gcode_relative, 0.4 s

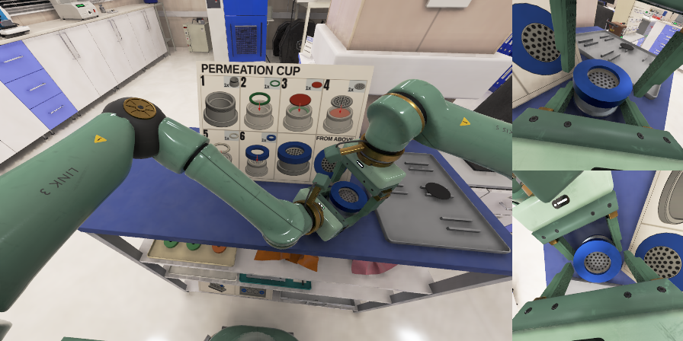R 433 -197 957, -1 0 -100, 92 38 0, 92. L 431 -194 915, 50 -78 -37, -84 -54 1, 78. Base. Camera 172 5 1308, 67 5 -74, 7 -100 0

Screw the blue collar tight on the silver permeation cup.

T1 G91 G1 X-0.4 Y-0.3 Z-0.3 A0.4 B0.0 C46.9 S92.3
T2 G91 G1 X0.0 Y0.0 Z0.0 A0.0 B0.0 C0.0 S69.0
